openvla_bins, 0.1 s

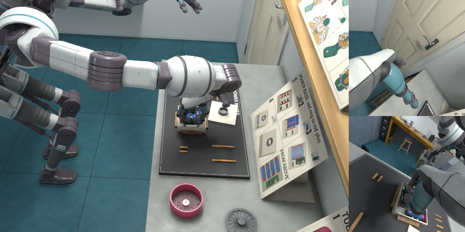R 69 20 1469, -4 69 72, -99 -10 4, 0, tips 24 43 133, 27 71 136, 9 55 79. L 81 -507 1714, 60 79 -9, -50 29 -82, 119, tips 21 14 152, 30 -130 154, 6 -130 154. Base. Camera 1131, 4 -69 -72

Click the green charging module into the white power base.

128 130 129 128 128 128 0 128 128 128 128 128 128 128 128 128 128 128 128 128 128 128 255 128 128 128 128 128 128 128 128 128 128 128 128
